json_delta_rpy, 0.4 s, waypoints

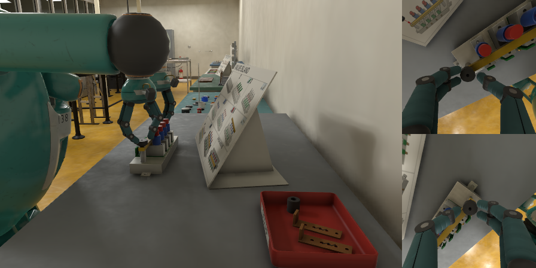R 339 -61 100, 0 0 -100, -92 -38 0, 29, tips 0 -23 146, 12 23 147, -12 22 147. L 406 160 98, 0 0 -100, -80 -60 0, 28, tips 0 23 146, 12 -22 147, -12 -22 147. Base. Camera 321 -855 317, 21 94 -27, 98 -22 -2

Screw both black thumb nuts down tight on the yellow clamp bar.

{"right": {"position": {"x": -0.7, "y": 1.7, "z": -7.0}, "rotation": {"roll": -0.1, "pitch": -0.4, "yaw": 52.7}, "grip": 0.22, "thumb": {"thumb_x": 0.0, "thumb_y": 0.8, "thumb_z": -0.1}, "index": {"index_x": 0.0, "index_y": -0.2, "index_z": -0.1}, "middle": {"middle_x": 0.0, "middle_y": -0.5, "middle_z": -0.1}}, "left": {"position": {"x": 1.7, "y": -0.1, "z": -7.2}, "rotation": {"roll": -0.4, "pitch": 0.2, "yaw": 52.7}, "thumb": {"thumb_x": 0.0, "thumb_y": 0.1, "thumb_z": 0.0}, "index": {"index_x": 0.0, "index_y": -0.1, "index_z": -0.1}, "middle": {"middle_x": 0.0, "middle_y": -0.6, "middle_z": 0.0}}}
